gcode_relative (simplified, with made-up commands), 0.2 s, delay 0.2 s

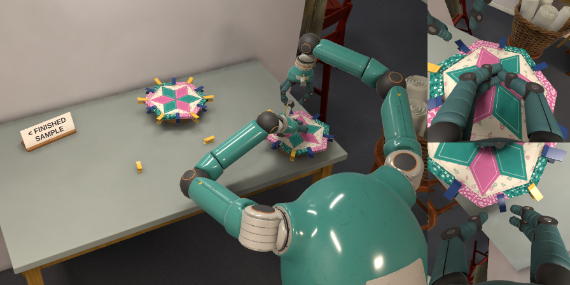R 630 -224 908, 2 8 -100, 43 90 8, 38, tips 0 -28 146, 12 28 147, -12 26 147. L 522 -180 886, 29 -78 -55, -90 -41 12, 0, tips 0 7 143, 12 -2 146, -12 -1 143. Base. Camera -693 833 2182, 65 -36 -67, -45 -89 5

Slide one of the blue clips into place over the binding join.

T1 G91 G1 X6.4 Y0.0 Z-0.6 A-0.5 B0.4 C-4.9 S19.1
T1 M100 (thumb) 0.0 5.1 0.7
T1 M100 (index) 0.0 -6.5 0.8
T1 M100 (middle) 0.0 -4.8 0.8
